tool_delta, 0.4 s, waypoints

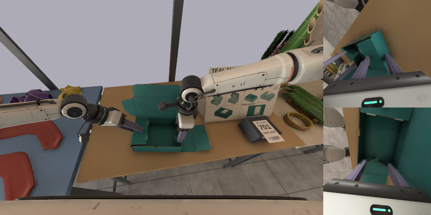R 84 463 247, -1 100 2, 1 -2 100, 81. L -122 461 254, 55 82 15, -82 49 29, 58. Base. Head 0 50. Camera 542, 0 76 65, 100 0 0

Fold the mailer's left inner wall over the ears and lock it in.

R497500514502500500502 L497504512465496537512 B500500500 E501500
